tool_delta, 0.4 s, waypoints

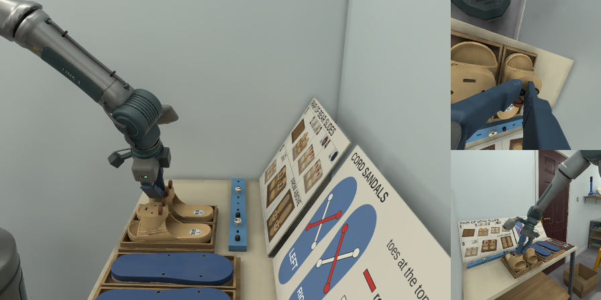R -162 422 906, 4 87 49, 6 -49 87, 9. Base. Camera 517, 0 34 94, 100 0 0

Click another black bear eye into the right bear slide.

R500499503500500499498 B500500500
